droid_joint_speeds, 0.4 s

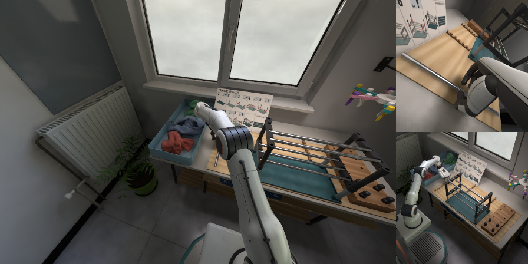R joints -30 54 60 -66 106 93, 691 218 34, 0 -1 -100, 2 -100 1, 9, tips 24 45 155, 25 89 156, 9 62 105, -14 57 93, -31 56 85. Torso joints 458. Base. Camera 22 182 730, 70 21 -68, 29 -96 0

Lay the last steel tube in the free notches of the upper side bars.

[0.00, 0.01, 0.00, 0.01, -0.01, 0.01, 0.94, 0.000, 0.000, 0.000, 0.000, 0.000, 0.000, 0.000, 0.000, 0.000, 0.000, 0.000, 0.000, 0.000, 0.000, 0.000, 0.000, 0.000, 0.000, 0.000]
